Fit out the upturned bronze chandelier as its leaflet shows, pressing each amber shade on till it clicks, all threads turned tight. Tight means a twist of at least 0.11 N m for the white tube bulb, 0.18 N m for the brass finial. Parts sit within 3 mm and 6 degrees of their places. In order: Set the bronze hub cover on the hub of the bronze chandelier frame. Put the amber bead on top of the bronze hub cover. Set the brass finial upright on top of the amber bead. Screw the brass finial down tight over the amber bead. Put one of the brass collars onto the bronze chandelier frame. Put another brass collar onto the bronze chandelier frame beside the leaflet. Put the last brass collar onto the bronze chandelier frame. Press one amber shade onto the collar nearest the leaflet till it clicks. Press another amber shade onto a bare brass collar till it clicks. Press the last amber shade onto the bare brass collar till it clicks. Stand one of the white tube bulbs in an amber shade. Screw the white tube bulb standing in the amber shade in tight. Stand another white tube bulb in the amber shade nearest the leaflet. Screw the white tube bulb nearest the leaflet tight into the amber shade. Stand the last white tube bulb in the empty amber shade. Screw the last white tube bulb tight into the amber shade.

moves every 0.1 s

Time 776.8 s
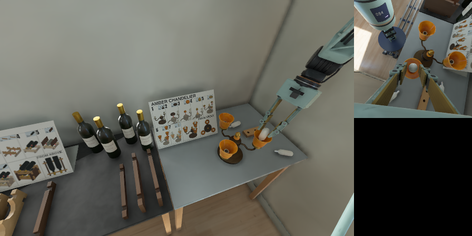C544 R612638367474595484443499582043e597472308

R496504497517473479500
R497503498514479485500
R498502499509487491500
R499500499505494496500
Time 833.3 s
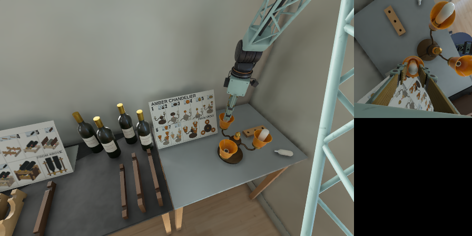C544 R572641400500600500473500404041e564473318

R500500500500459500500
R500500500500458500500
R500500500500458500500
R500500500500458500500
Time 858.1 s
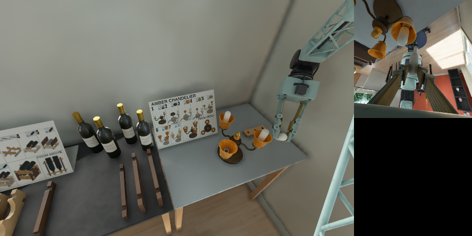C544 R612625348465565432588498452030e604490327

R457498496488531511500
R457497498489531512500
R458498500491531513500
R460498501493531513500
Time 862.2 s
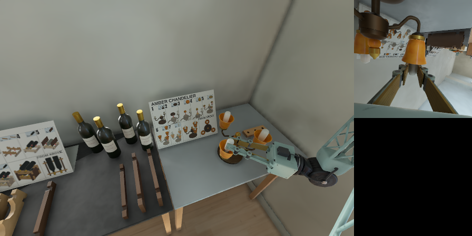C544 R565642349408499540460500408030e653526326

hold
hold
hold
hold
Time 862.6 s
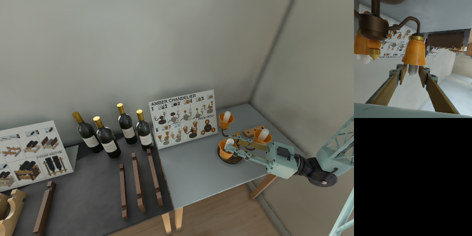C544 R565643349408499540460500408043e653526326

R500499500499499497500
R500498500496497490500
R500497500494495484500
R499496501493494481500
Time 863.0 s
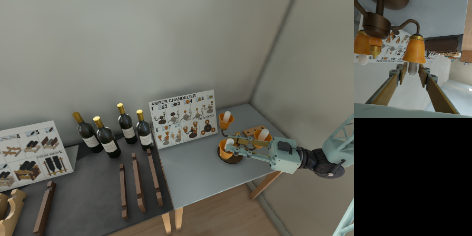C544 R565642349407515535465500406043e647514322

R500497501493494480500
R499498501493493479500
R499498501493493479500
R499498502494493478500
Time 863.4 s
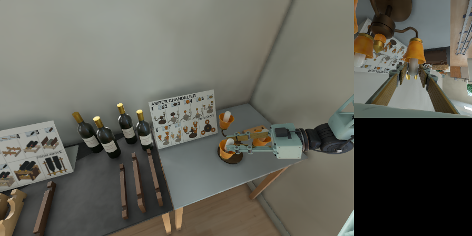C544 R564641349413544523474499403043e627491314

R499498500495493476500
R499498501495493475500
R498498501495492474500
R498498501496492473500
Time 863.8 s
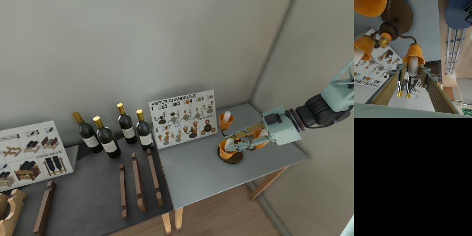C544 R564641350432573510485500401043e602472304

R497498501497491472500
R497499500498490473500
R497499501498490474500
R498500501500488476500
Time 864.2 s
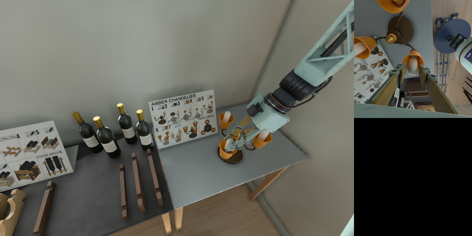C544 R563640350463593500499500400043e579460294

R497500500501483477500
R498500500502479479500
R497500501504472482500
R498500499505465486500
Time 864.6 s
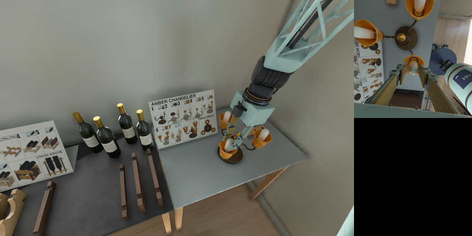C544 R562640351490600497534501406043e563456290

R499501499503461492500
R500500499502460496500
R501501500501459499500
R500500499500459500500
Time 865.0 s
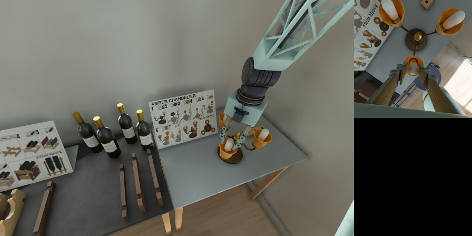C544 R562640350498600497581500442043e559456289

R500500500500460500500
R499500500500460500500
R499500500500459500500
R500501500500459499500
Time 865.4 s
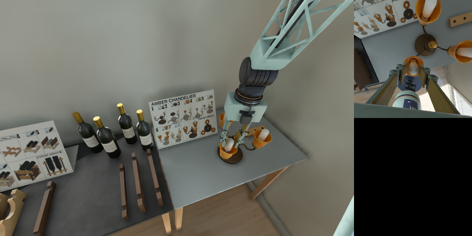C544 R562640350500600496600500499043e558456290

R500500500501460500500
R500500500501460500500
R501500500501460500500
R500500499500460500500
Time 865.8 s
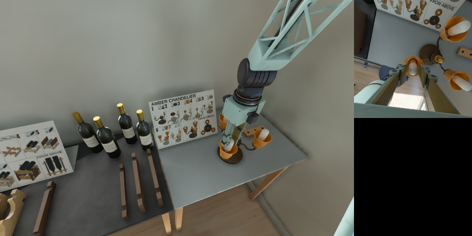C544 R562640350502600498584500555043e557456289

R500500499500461500500
R500500500500461500500
R500500500500461500500
R500500500500462501500
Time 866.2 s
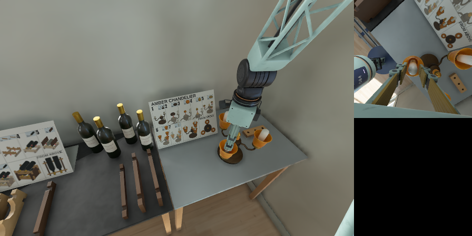C544 R562640350502600499540500592043e557455288

R500500500500462501500
R500500500500462501500
R500500500500463500500
R500500500500463500500
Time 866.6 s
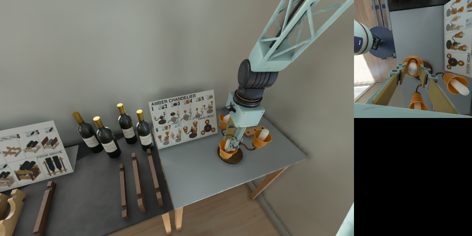C544 R562640350502600500485500599043e557455288

R500500500500463501500
R500500500500463501500
R500500500500463500500
R500500500500463500500
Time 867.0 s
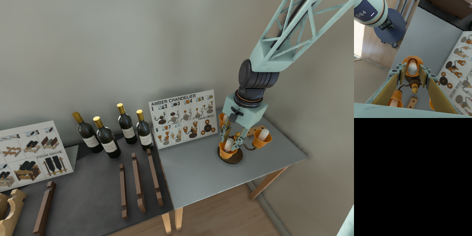C544 R562640350501600500436500576043e558455288

R501500500500463500500
R501500500500464501500
R500500500500470501500
R500500500500479500500
